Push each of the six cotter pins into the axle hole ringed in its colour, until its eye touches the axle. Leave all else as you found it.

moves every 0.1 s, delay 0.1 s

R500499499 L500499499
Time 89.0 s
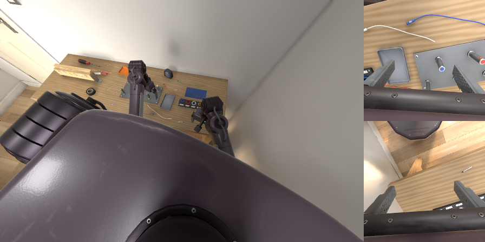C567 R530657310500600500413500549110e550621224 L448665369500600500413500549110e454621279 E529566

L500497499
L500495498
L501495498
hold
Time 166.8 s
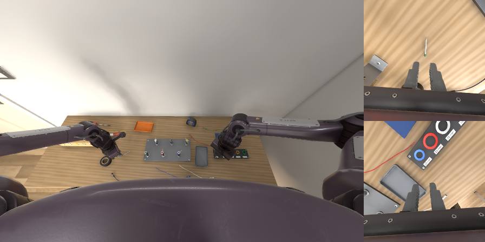C558 R552671302500600500570500429019e615567282 L406687308500600500559500419019e378561267 E500557

hold
hold
hold
L501502499500499500500
L501507498
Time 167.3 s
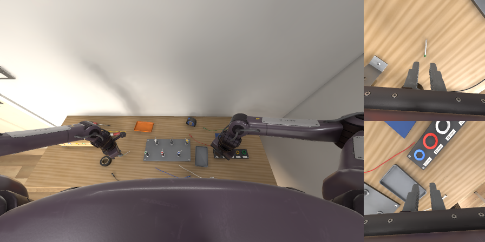C558 R552671302500600500570500429019e615567282 L406687309500600500559500419019e378561268 E500557

L501514498500499500500
L501519499
L501516499
L501510499
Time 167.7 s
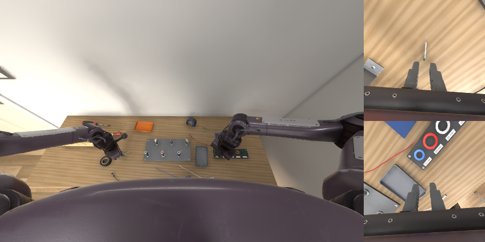C558 R552671302500600500570500429019e615567282 L406693308500600499560499420019e380564271 E500557

L501505499
L501502499
hold
L500500499
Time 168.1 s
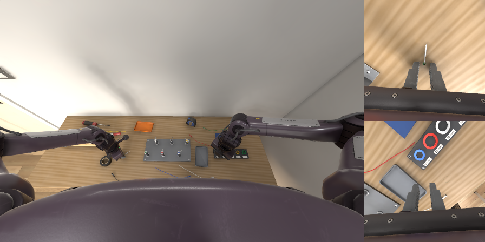C558 R552671302500600500570500429019e615567282 L407697308500600499560499420019e381566272 E500557

L500500499500500500481
hold
hold
hold
hold
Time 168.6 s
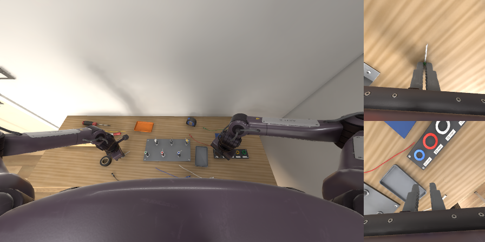C558 R552671302500600500570500429019e615567282 L406697309500600500560500420005e381566272 E500557

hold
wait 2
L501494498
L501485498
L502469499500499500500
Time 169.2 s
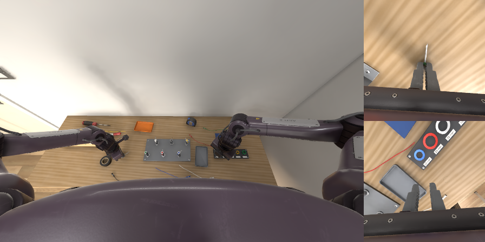C558 R552671302500600500570500429019e615567282 L407696308500600499560499420004e381566271 E500557

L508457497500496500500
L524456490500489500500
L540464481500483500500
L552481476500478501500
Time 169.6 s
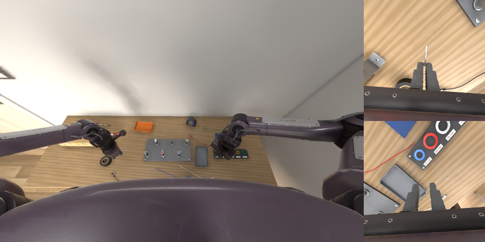C558 R552671302500600500570500429019e615567282 L412680306501600500566499425004e376559264 E500557

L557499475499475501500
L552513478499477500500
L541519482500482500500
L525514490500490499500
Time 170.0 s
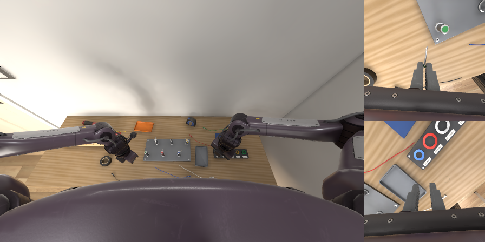C558 R552671302500600500570500429019e615567282 L434678296500600499588500452004e379563271 E500557

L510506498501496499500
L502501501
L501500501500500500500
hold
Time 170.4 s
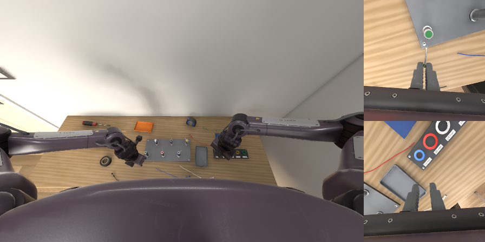C558 R552671302500600500570500429019e615567282 L441682294500600500592500461004e383568274 E500557

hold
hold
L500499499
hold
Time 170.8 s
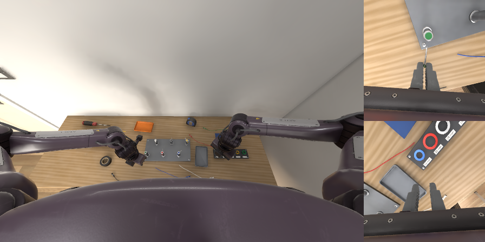C558 R552671302500600500570500429019e615567282 L441682295500600499592500461004e383568275 E500557

hold
hold
L499500498
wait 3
L500499498
L500497498e501496503
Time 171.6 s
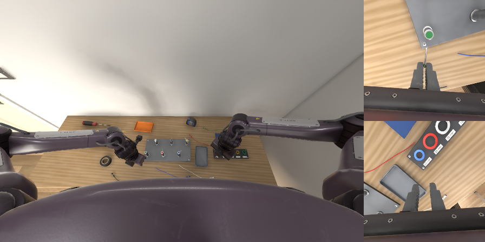C558 R552671302500600500570500429019e615567282 L441682294500600499592500461004e383568275 E500557

L501489499
L506481503
L519483513
L532491524
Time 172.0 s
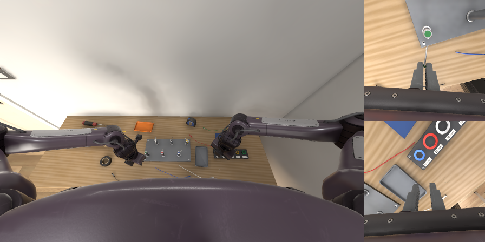C558 R552671302500600500570500429019e615567282 L442678295501600500592499461004e383565275 E500557

L536508527
L534524525
L521534514
L508536504
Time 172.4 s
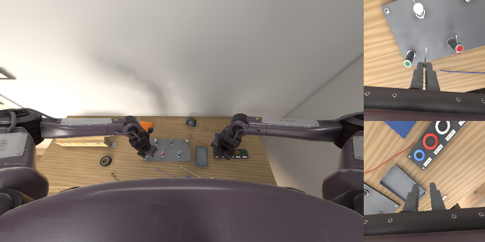C558 R552671302500600500570500429019e614567281 L456681306500600499592500461004e395571288 E500557

L500527499
L498515498
L499508499
L500505500500500500511
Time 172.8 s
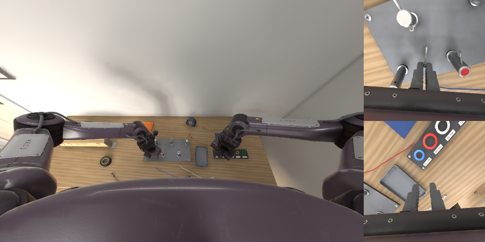C558 R552671302500600500570500429019e615567282 L458693307500600499592500461004e401578290 E500557

L500503499
hold
hold
hold
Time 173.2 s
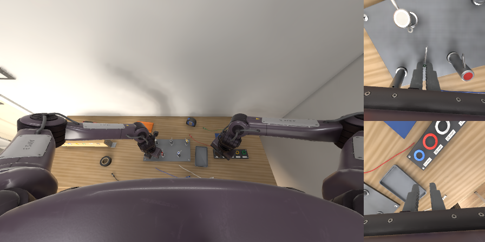C558 R552671302500600500570500429019e614567281 L458695307500600499592500461013e401579290 E500557

hold
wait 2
L500499499
L499499498500501500500
L499500497
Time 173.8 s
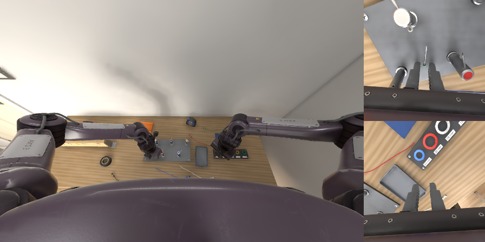C558 R552671302500600500570500429019e614567281 L458695307500600499592499461015e401579290 E500557

L500501497500501500500
hold
L500500499
L500500499501500500485
hold
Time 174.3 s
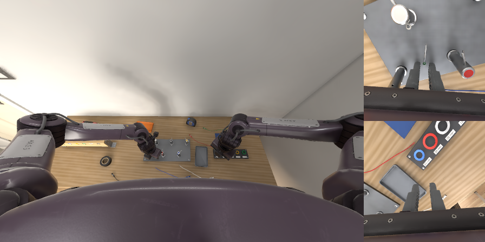C558 R552671302500600500570500429019e615567282 L458695306500600499591500459015e401579290 E500557

L500500499500500500500
hold
hold
hold
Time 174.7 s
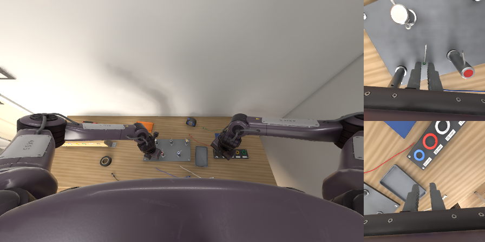C558 R552671302500600500570500429019e615567282 L458695306500600500591500459005e401579290 E500557

hold
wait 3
L499494499
L499486499
L497472498e491484501
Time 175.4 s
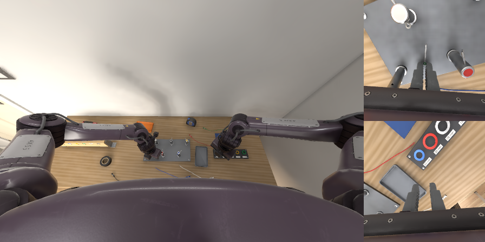C558 R552671302500600500570500429019e614567282 L458694306500600500591500459004e400578290 E500557

L492461493e484477497
L478460483499501500500
L465468474499502500500
L463486471500502500500
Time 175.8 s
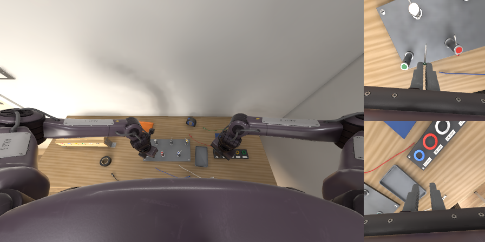C558 R552671302500600500570500429019e614567281 L453679303500600500591500459004e392569286 E500557

L468503476
L481514485
L494518495
L500513501
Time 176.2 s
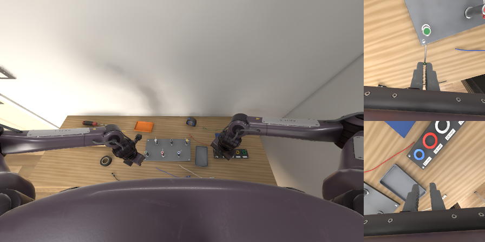C558 R552671302500600500570500429019e615567282 L441678294500600500590499457004e382565275 E500557

L502505503
L502500501
L501499500
hold
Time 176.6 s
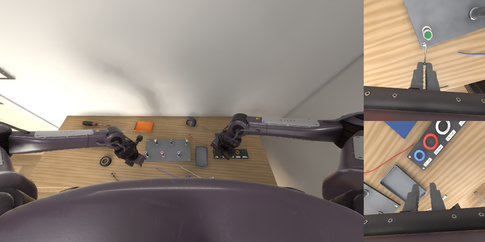C558 R552671302500600500571500429019e614567281 L440682294500600499590500457004e383567275 E500557

hold
hold
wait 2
L500499498
L500497497
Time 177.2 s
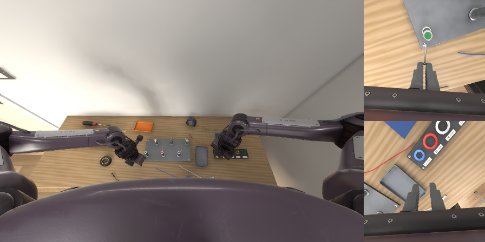C558 R552671302500600500570500429019e615567282 L440682295500600499590500457004e383567275 E500557

L501489498
L505481502
L519483513
L532492524
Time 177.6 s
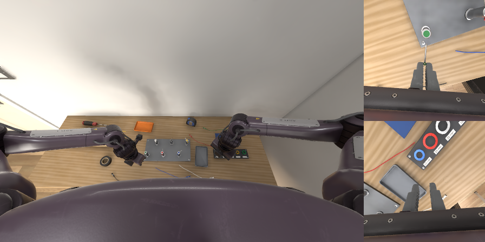C558 R552671302500600500570500429019e615567282 L442677295500600500590499457004e383565275 E500557

L535509526e535512538
L531524523
L519534513
L507536502
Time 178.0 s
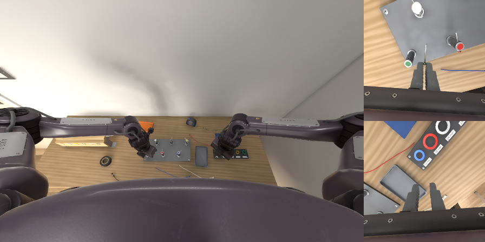C558 R552671302500600500570500429019e614567281 L455681305500600499590500457004e395570288 E500557

L500527498
L498515498
L499508499
L500505499500501500511
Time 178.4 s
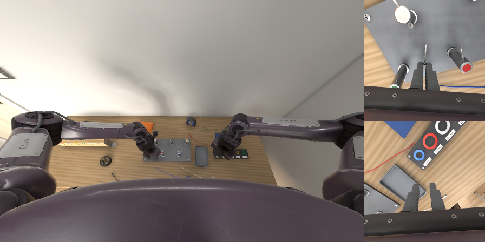C558 R552671302500600500570500429019e615567282 L457693306500600499590500457004e400577290 E500557

L500502500
L500500500500500500500
hold
hold
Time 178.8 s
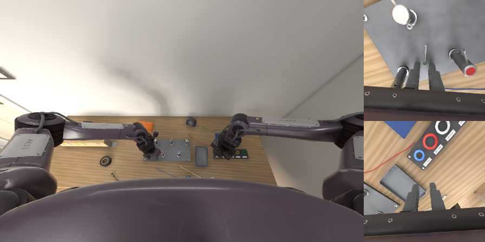C558 R552671302500600500570500429019e614567281 L457694306500600499590500457015e400578290 E500557

hold
L500500499500499500500
hold
L500500498500499500500
L500501498500499500485
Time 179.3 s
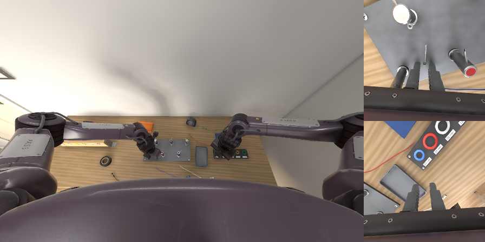C558 R552671302500600500570500429019e615567282 L457694306500600499591500458015e401578290 E500557

hold
hold
hold
hold
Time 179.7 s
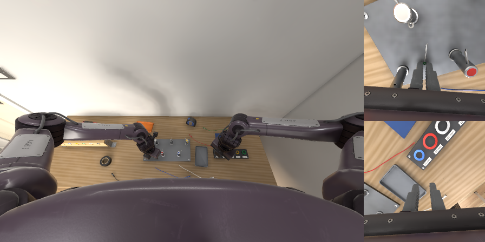C558 R552671302500600500570500429019e615567282 L457695306500600499591500458005e401578290 E500557

hold
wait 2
L500495499
L500487498
L497472497
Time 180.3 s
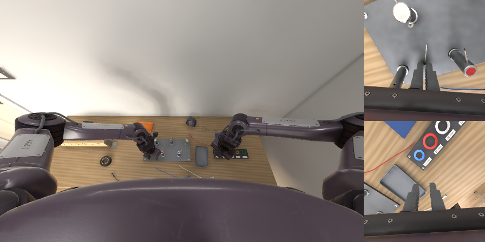C558 R552671302500600500570500429019e615567282 L457694306500600499591500458004e400578290 E500557

L492460494
L479460483
L466468473
L464485471
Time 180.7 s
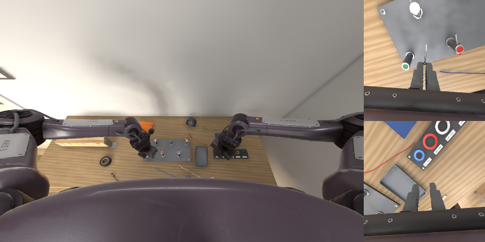C558 R552671302500600500570500429019e614567281 L452679302500600499591500458004e391570285 E500557

L470503475499499500500
L482515486
L494519496e502504502
L500513501
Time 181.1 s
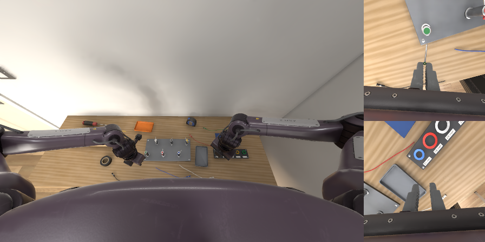C558 R552671302500600500570500429019e615567282 L441678294500600499591499459004e382566274 E500557

L502504503
L502500501
hold
L500499499
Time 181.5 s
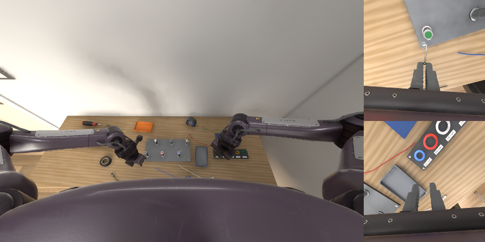C558 R552671302500600500571500429019e614567281 L440682294500600498591499459004e383567275 E500557

hold
hold
hold
hold
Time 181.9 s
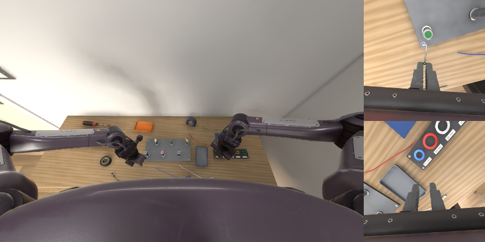C558 R552671302500600500570500429019e615567282 L441682294500600499591499459004e384567276 E500557

L501500501
L502500503
L502500503
L501499502
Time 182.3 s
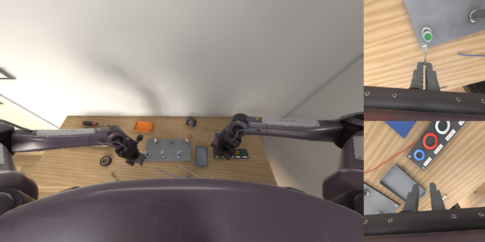C558 R552671302500600500570500429019e615567282 L441682295500600499591499459004e384567277 E500557

L501499502
L502499502
hold
hold
